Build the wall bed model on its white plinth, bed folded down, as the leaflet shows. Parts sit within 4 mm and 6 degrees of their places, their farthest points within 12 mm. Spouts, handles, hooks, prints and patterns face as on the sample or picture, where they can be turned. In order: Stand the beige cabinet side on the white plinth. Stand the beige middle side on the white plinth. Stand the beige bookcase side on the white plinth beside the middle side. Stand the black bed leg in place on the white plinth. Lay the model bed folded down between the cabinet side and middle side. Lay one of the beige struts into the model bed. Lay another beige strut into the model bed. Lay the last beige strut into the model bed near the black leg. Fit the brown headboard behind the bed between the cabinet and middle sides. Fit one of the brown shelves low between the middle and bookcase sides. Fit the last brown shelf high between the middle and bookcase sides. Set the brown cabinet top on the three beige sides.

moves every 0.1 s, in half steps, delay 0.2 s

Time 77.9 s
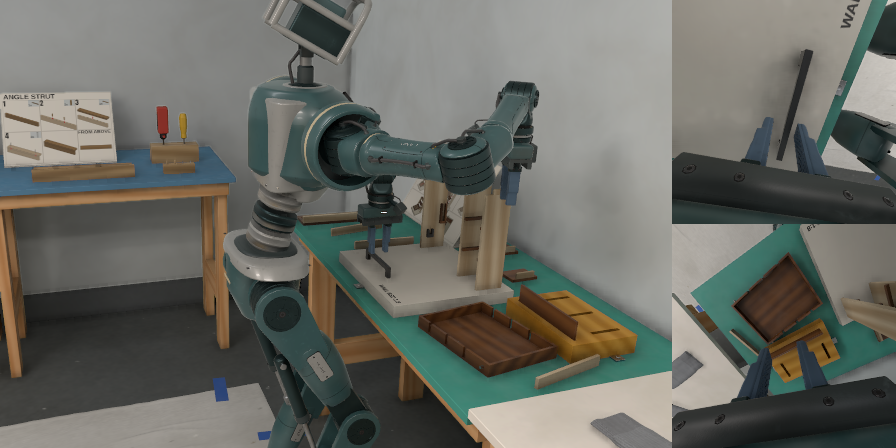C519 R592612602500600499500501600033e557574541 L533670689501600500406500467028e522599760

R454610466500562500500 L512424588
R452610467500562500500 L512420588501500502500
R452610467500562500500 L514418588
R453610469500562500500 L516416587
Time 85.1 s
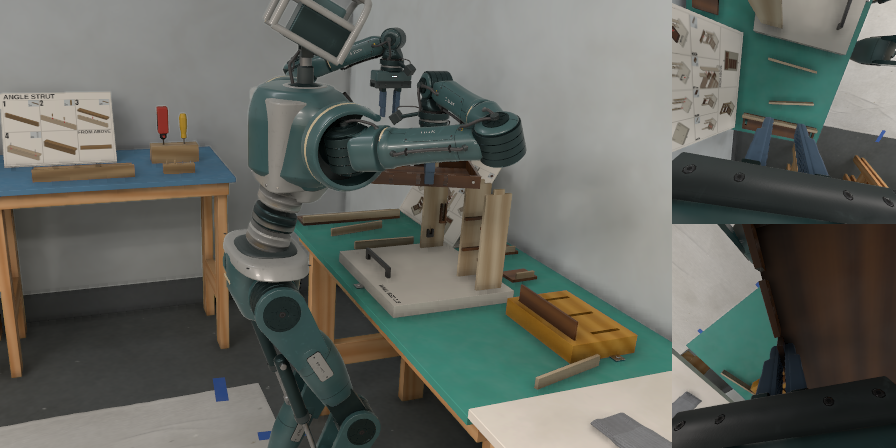C519 R555609637501600498501502600006e577567568 L541594762499600500406499466028e475567783

R487562548502484501500
R491574538502486499500
R495584531502486499500
R496588526502488499500
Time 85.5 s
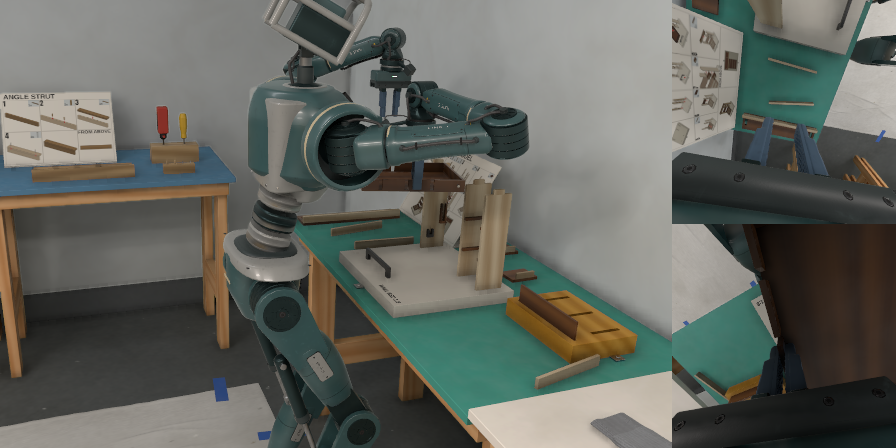C519 R550618651500600498488502599006e583569584 L541594762499600500406499466028e475567783

R495590525502488501500
R495588525502486501500e506544525
R496588526502486501500
R497586526502488499500
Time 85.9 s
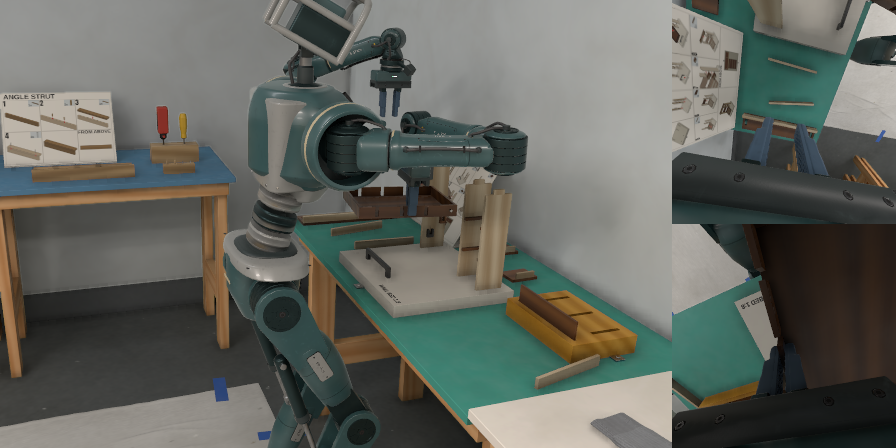C519 R549637657501600499479502598006e586580592 L541594762499600500406499466028e475567783

R499578523502490499500
R505568524502490499500
R515552523502492501500
R525534520502494501500
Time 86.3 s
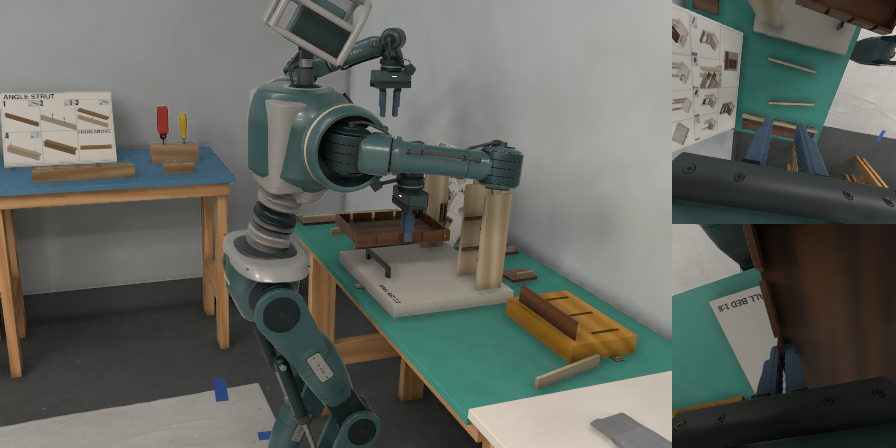C519 R548655662501600499470502595006e586590599 L541594762499600500406499466028e475567783

R530516516
R529506512
R521502508
R514500506
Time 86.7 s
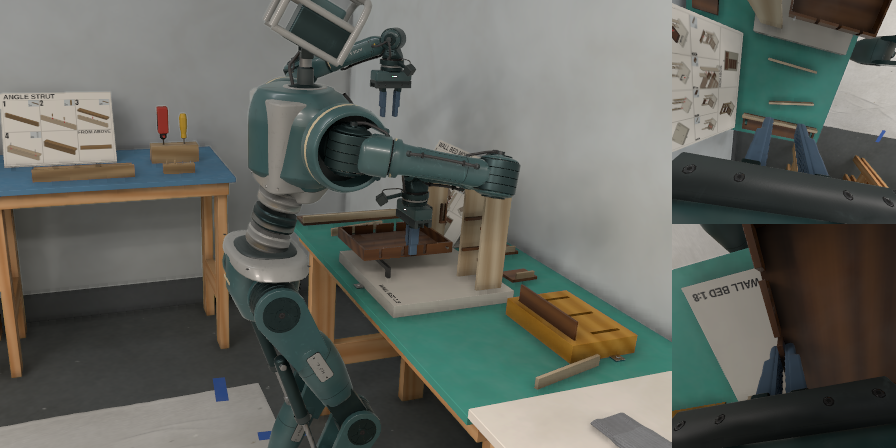C519 R553664666501600499465501594006e585594601 L541594762499600500406499466028e475567783

R507498504
hold
hold
hold
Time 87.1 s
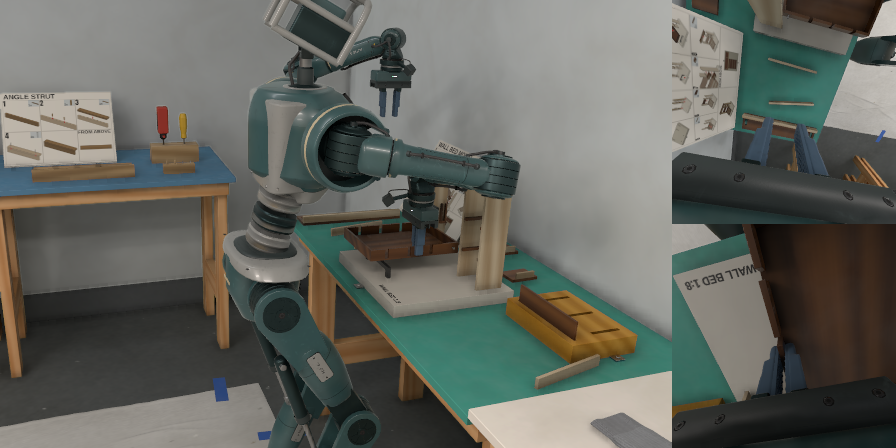C519 R556664668501600499465501594006e585594600 L541594762499600500406499466028e475567783

R500498500502500501500
R502498501504500501500
R505498503
R505500503502500501500
R507500504502500501500
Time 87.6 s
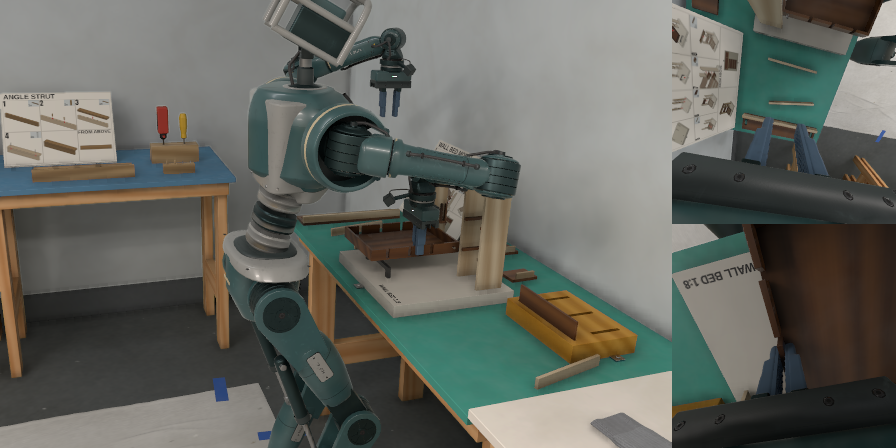C519 R557664668501600501465500594006e585594600 L541594762499600500406499466028e475567783

R509498503
R510498505502500501500
R510498505
R510500505
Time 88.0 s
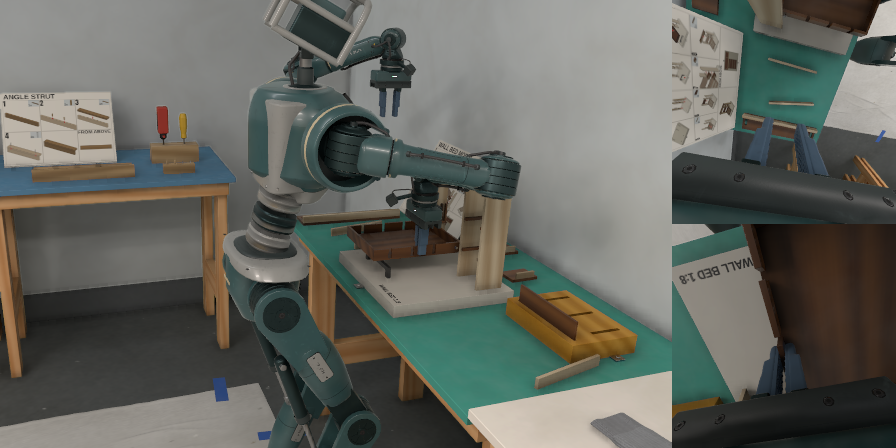C519 R559664668500600501465499594006e585594599 L541594762499600500406499466028e475567783

R511500503
R509498503
R510498505
R510498505
